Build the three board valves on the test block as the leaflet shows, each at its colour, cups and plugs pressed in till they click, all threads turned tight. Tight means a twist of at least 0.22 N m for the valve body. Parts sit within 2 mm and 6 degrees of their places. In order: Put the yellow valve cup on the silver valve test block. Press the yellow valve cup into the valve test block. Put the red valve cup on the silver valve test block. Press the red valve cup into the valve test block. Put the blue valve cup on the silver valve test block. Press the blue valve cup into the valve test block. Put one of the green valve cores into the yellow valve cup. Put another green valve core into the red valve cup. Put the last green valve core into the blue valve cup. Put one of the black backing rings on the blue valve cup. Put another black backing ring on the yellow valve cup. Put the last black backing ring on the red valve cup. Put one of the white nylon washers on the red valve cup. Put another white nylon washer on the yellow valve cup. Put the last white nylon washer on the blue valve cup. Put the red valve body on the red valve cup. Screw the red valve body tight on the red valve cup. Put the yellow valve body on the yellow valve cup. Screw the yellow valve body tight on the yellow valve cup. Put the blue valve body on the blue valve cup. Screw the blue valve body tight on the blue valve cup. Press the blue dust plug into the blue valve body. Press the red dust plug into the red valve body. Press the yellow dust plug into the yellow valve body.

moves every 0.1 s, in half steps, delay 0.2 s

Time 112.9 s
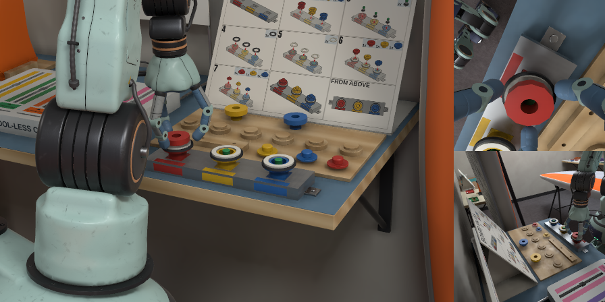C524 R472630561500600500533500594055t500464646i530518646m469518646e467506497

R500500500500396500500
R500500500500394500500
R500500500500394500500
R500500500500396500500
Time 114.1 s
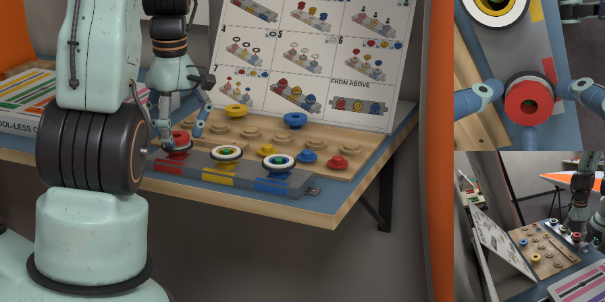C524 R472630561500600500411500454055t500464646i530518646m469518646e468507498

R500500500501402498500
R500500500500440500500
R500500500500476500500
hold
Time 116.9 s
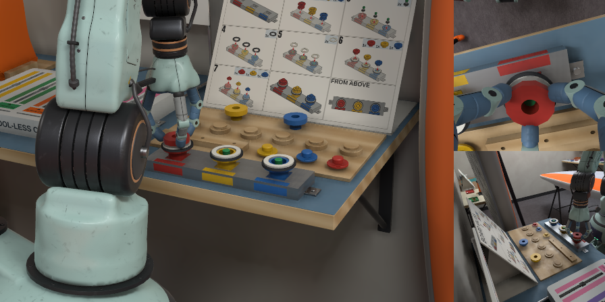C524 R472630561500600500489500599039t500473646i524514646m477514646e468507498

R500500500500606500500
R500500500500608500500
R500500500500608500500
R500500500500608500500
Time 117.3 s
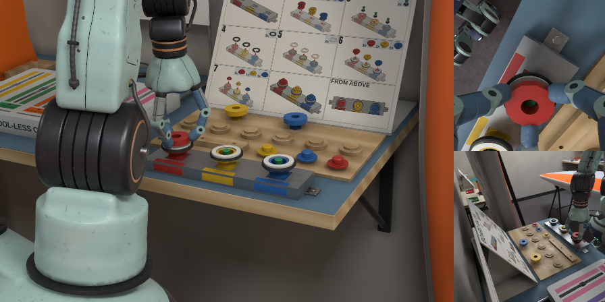C524 R472630561500600500564500577039t500473646i524514646m476514646e468507498

R500500500500608500500
R502500501500608500500
R502500501501606498500
R500500500501608498500
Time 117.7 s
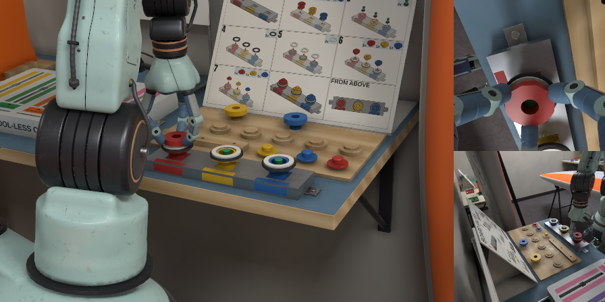C524 R472630561500600500600500508039t500473646i524514646m476514646e468507498

R500500500500608500500
R500500500500608500500
R500498500500608500500
R500498500500608500500
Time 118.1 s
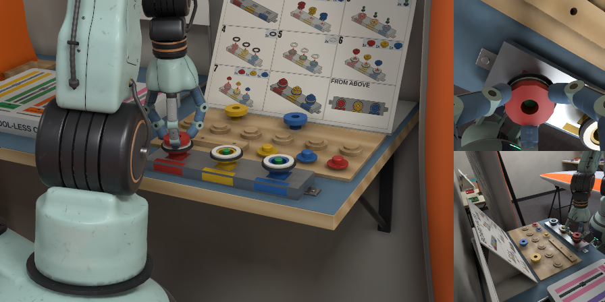C524 R472630561500600500575500434039t500473646i524514646m476514646e468507498

R500500500500598500500
R500500500500562500500
R500498500500522500500
hold
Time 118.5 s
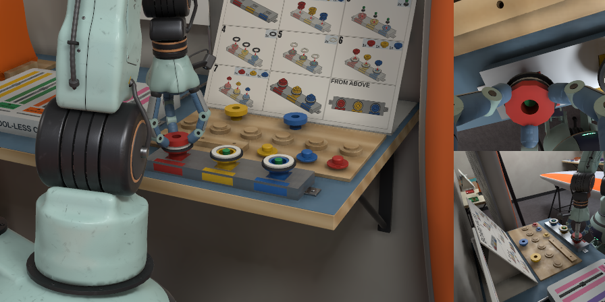C524 R472630561500600500517500401039t500473646i524514646m476514646e468507498

hold
Rt500512495i486493494m514490493
R500500500498498499500t500504498i495497498m505496498
R500500500500496500500t500499500i501500500m499501500
R500498500500492500500t500497500i503501500m498502500
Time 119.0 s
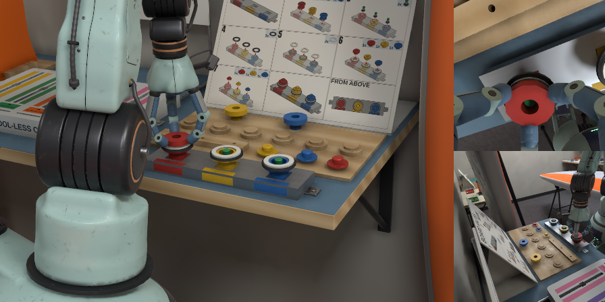C524 R472630561500600500518500402041t500472646i524514646m475514646e468507498

R500498500500474500500t500495500i504502500m496502500
R500500500500452500500t500493500i506503500m495503500
R500500500500426500500t500495500i504502500
R500500500500406500500
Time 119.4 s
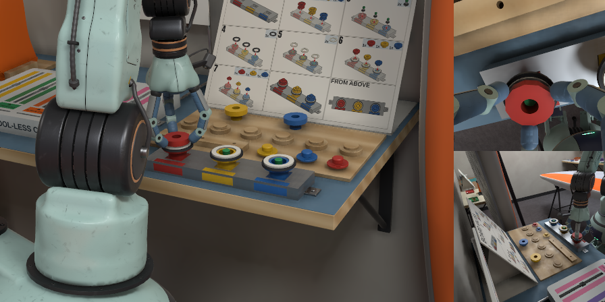C524 R472630561500600500536500407050t500467646i528516646m472516646e468507498

R500500500500396500500
R500500500500394500500i500500501
R500500500500392500500
R500500500500392500500
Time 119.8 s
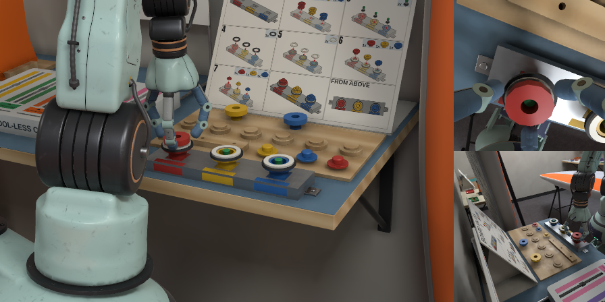C524 R472630561500600500590500456055t500465646i531517646m469518646e468507498

R500500500500392500500
R500500500500394500500
R500500500500394500500
R500500500500394500500
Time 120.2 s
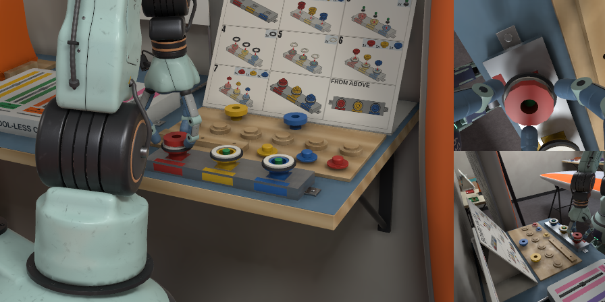C524 R472630561500600500594500534055t500465646i531517647m469518646e467507498

R500500500500394500500
R500500500500394500500
R500500500500394500500
R500500500500394500500
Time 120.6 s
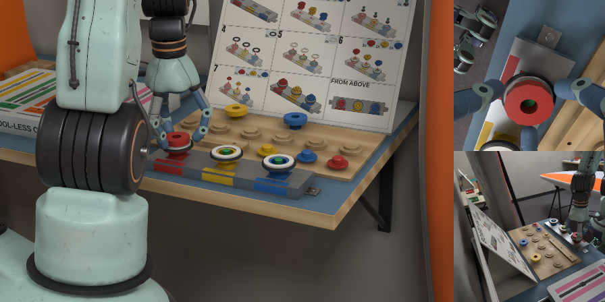C524 R472630561500600500541500591055t500465646i531517647m469518646e467507498

R500500500500392500500
R500500500500392500500
R500500500500394500500
R500500500500396500500
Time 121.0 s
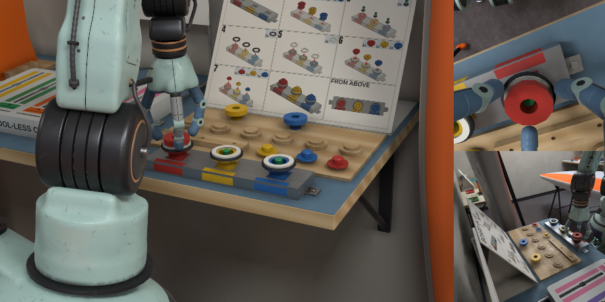C524 R472630561500600500454500589055t500465646i531517647m469518646e467507498

R500500500500394500500
R500500500500394500500
R500500500500394500500
R500500500500392500500
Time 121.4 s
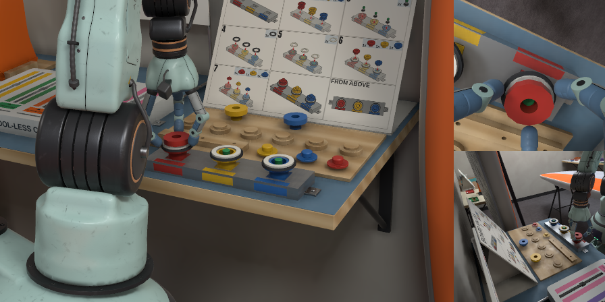C524 R472630561500600500408500539055t500465646i531517647m469518646e468507498

R500500500501392498500
R500500500501396498500
R500500500500394500500
R500500500500394500500
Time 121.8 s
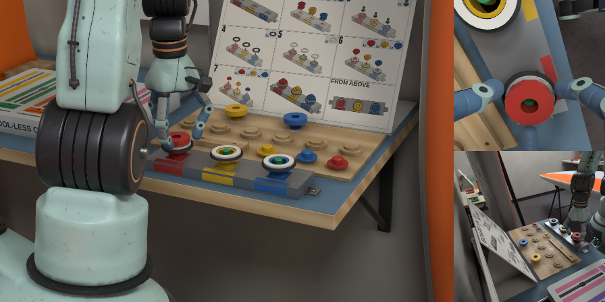C524 R472630561500600500412500453055t500465646i531517647m469518646e467507498

R500500500500392500500
R500500500500400500500
R500500500500438500500
R500500500500478500500
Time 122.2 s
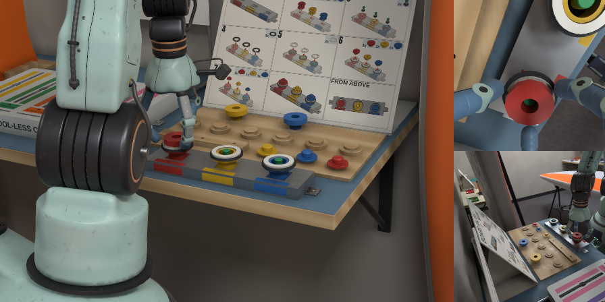C524 R472630561500600500462500408055t500465646i531517647m469518646e468507498

hold
hold
R500500500500502500500t500505500i495497500m504498500
R500500500500504500500
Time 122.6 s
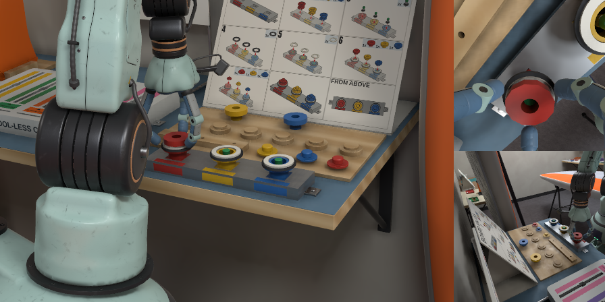C524 R472630561500600500471500404055t500465646i531517647m469518646e468507498

R500500500500504500500i495497500m504498500
R500500500500504500500t500504500i495497500m504498500
Rt500504500i495497500m504498500
R500500500500506500500t500504500i499500499m504498500
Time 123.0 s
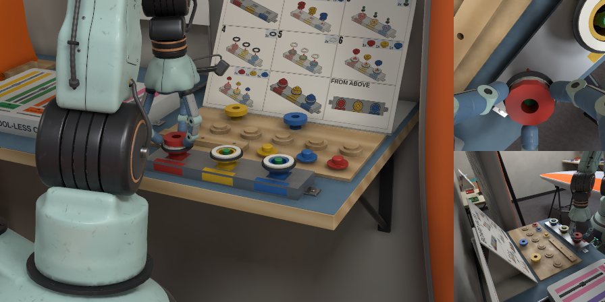C524 R472630561500600500469500405045t500470646i526515647m473516646e468507498

R500500500500522500500t500501500i498499499m500499500
R500502500500542500500t500506498i490494496m507495497
R500502500500570500500t500512495i481490492m515491493
R500500500500592500500t500517493i476487489m520488490
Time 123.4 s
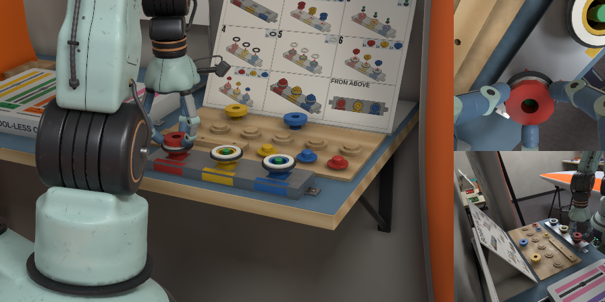C524 R472630561500600500454500411042t500471647i525514647m475515646e468507498

R500500500500602500500i477488489
R500500500500604500500
R500500500500606500500m519489491
R500500500500606500500
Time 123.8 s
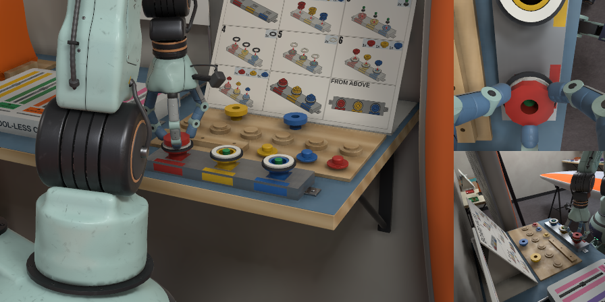C524 R472630561500600500407500464039t500473646i524513646m476514646e468507498

R500500500500602500500
R500500500500604500500
R500500500500604500500
R500500500500604500500
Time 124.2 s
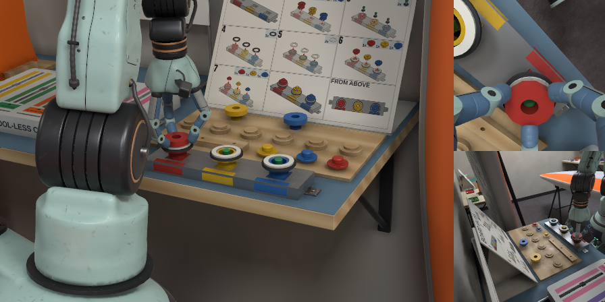C524 R472630561500600500409500541039t500473646i524513646m476514646e468507498

R500500500500606500500
R500500500500606500500
R500500500500604500500
R500500500500604500500
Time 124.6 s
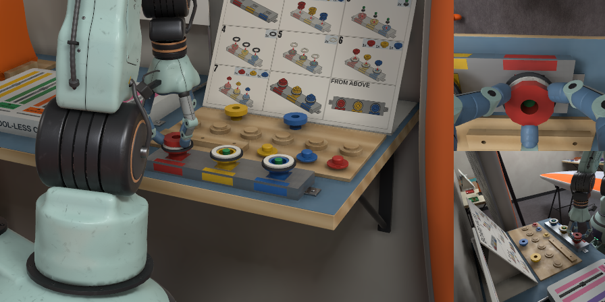C524 R472631561500600500473500596039t500473646i524513646m476514646e468507498

R500500500500604500500
R500500500500606500500
R500500500500604500500
R500500500500604500500
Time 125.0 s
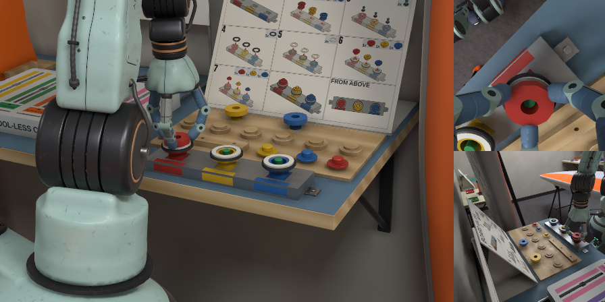C524 R472631561500600500539500592039t500473646i524513646m476514646e468507498

R500500500500602500500
R500500500500604500500
R500500500500604500500
R500500500500606500500
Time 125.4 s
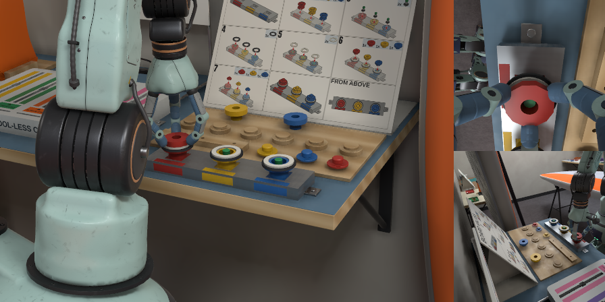C524 R472631561500600500592500539039t500473646i524513646m476514646e468507498

R500500500500604500500
R500500500500602500500
R500500500500592500500
R502500501500580500500i476492490m516486492
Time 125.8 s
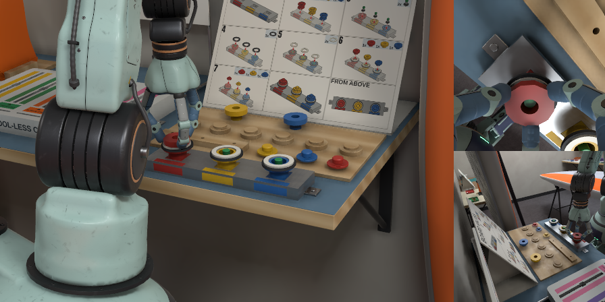C524 R472631561500600500593500463039t500473646i525511646m478516646e468507498

R502500501500566500500i474495490m514482492
R500500500500550500500i474500490m512477491
R499500497500530500500i474504491m510473491
R499500497500512500500i473508491m508470490
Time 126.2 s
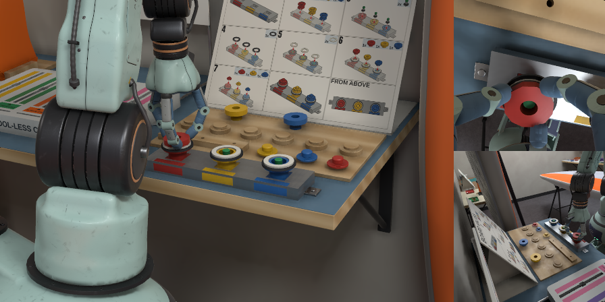C524 R472631561500600500565500424039t500473646i526503646m482524645e468507498

Ri473509491m508469490
hold
hold
R497500496500516500500
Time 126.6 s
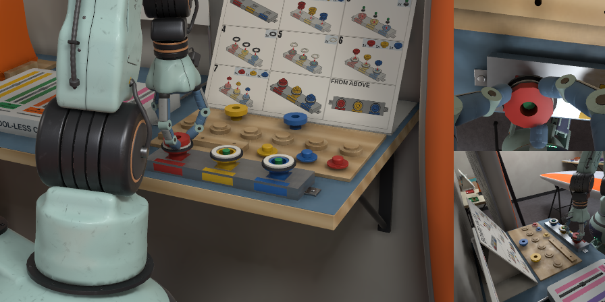C524 R472631562500600500562500421039t500473646i525504646m481522646e468507498

R497500496500530500500
R497500496500536500500
R497500496500536500500
R497500496500524500500
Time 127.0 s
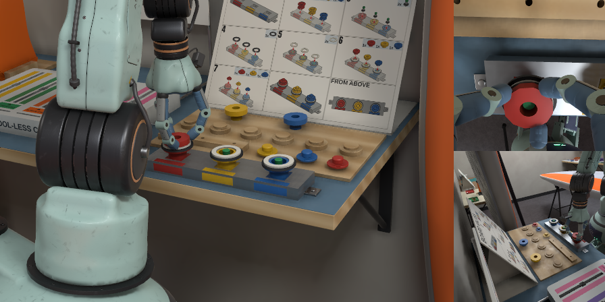C524 R472631562500600500547500412039t500473646i525504645m481523645e468507498

hold
hold
Rt501512495i479504493m509477493
R495500497498502499500t500504499i494500499m504494499
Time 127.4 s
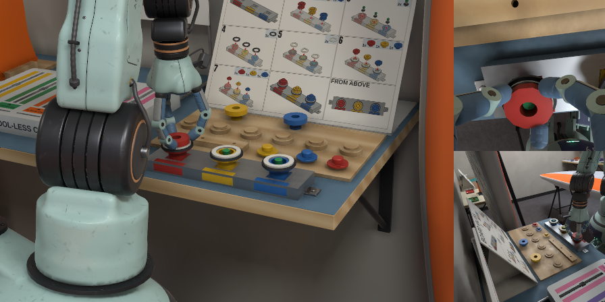C524 R473631562500600500542500409039t500473646i525504645m481523645e468507498

Rt500499500i501500500m499501500
R497498496500496500500t500497500i503502500m497502500
R497498496500476500500t500495500i503503500m495502500
R498496499500454500500t500486500i512512500m485501501
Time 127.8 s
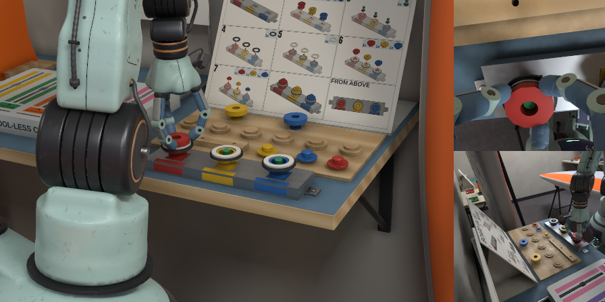C524 R472631561500600500543500410044t500471646i528504646m480525646e468507498

R500496500500436500500t500488500i512516500m487498501
R500496500500422500500t500493500i507514500m490497500
R500496500500416500500i500507500m495497500
R502492501500420500500m498498500
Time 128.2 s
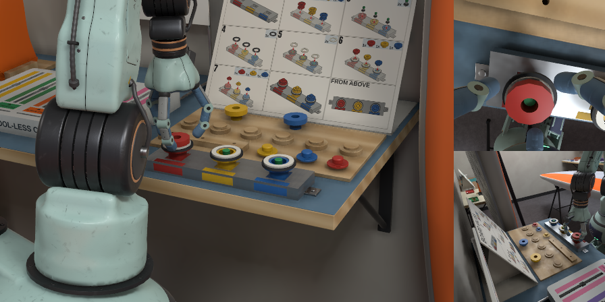C524 R472630561500600500578500438067t500458646i538518646m467523647e467507498

R503476504500442500500
R505464512500468500500m499499500
R517468533500474500500
R530480556500468500500
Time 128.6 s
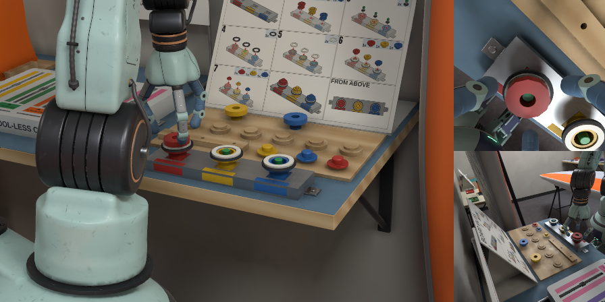C524 R473625562500600500597500477067t500459646i536520646m465521646e467506495

R537490568499464502500
R536496570500462500500
R535500567500462500500
R535500567500464500500
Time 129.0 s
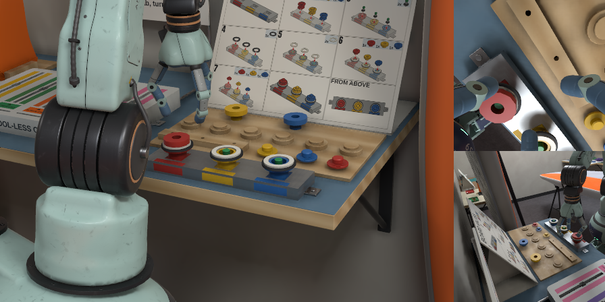C524 R481622577500600499600500507067t500459646i536520646m464521646e469509504

R535500567503464499500
R535500567503462499500
R535500567501462498500
R537502568500464500500
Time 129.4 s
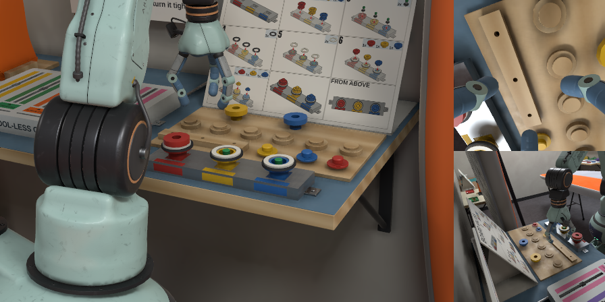C524 R487622590500600500595500531067t500459646i536520646m464521646e473516515

R537506568502464501500
R534514565503464499500
R530528560501462498500
R525542551500464500500
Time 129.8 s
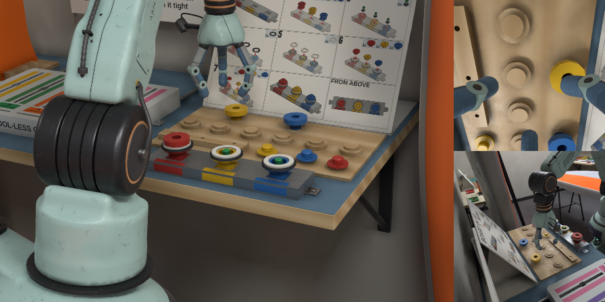C524 R495624605500600500583500555067t500459646i536520646m464521646e476525527

R518548534502472501500
R510544516503482499500
R503528504
hold
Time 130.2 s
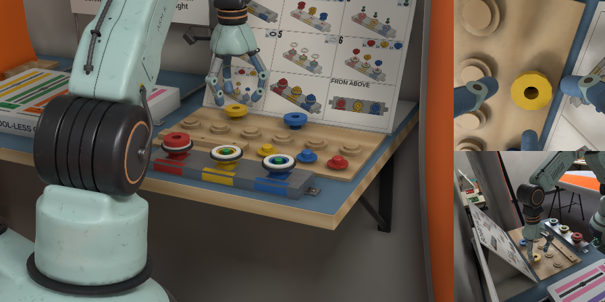C524 R499634613500600500569500572067t500459646i536520646m464521646e479534535

R500500500500500500500
hold
hold
R498510499t500504500i496498500m504497500
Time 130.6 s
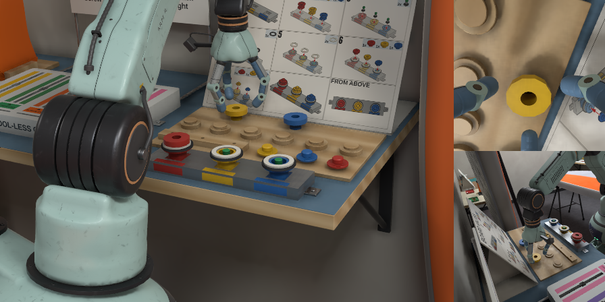C524 R499634613500600500569500573067t500459646i536520646m464521646e479534536

R499518497
R500518500t500504500i496498500
R502512501t500504500i496498500m504498500
R500508500t500504500i496498500m504498500
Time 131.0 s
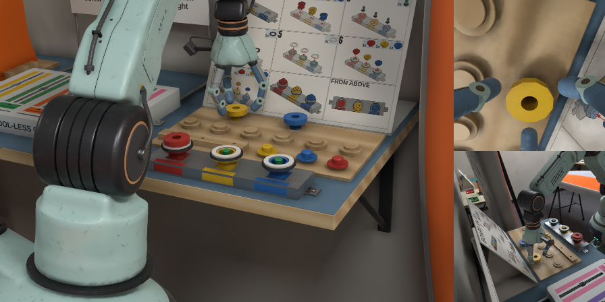C524 R499637613500600500569500572059t500463646i533518646m468518646e479535536

Rt500504500i496498500m504498500
Rt500504500i496498500m504498500
Rt500504500i496498500m504498500
Rt500504500i496498500m504498500
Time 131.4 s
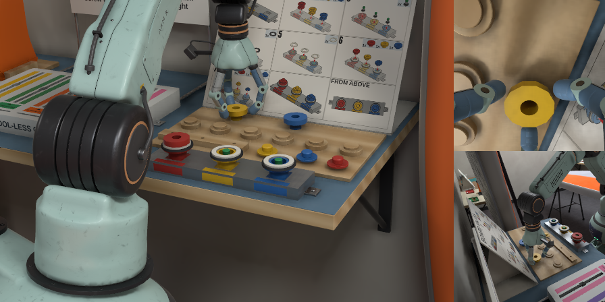C524 R499638612500600500569500572050t500467646i529516646m472516646e480536537

Rt500504500i496498500m504498500
Rt500504500i496498500m504498500
Rt500502499i497498499m503498499
Rt500508497i489494496m511493496
R500496500500498500500t500514494i482490491m518489491
